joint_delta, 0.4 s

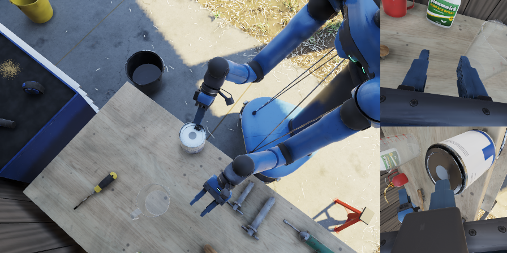R joints -25 38 106 22 -103 72, 590 116 164, 39 59 -71, -39 -59 -71, 0. L joints 16 20 119 -17 -76 -160, 628 437 142, 75 51 -41, 60 -79 12, 44. Torso joints 583. Camera 660 480 1222, -3 -31 -95, -99 12 0

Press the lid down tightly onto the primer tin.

R484520449483521497500 L500500499500500500500
